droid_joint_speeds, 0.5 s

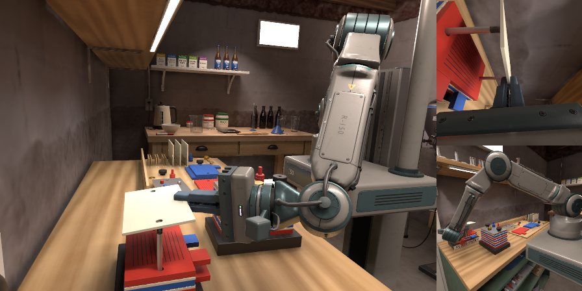R joints -56 60 -9 88 -87 77 54, 608 312 1007, 83 -56 -8, 11 0 99, 3. Torso joints 590. Base. Camera 680 757 1180, -28 -95 -17, -96 27 4

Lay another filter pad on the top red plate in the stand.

[0.03, 0.07, 0.04, -0.04, -0.03, 0.02, 0.04, 1.00, -0.001, 0.000, 0.000, 0.000]
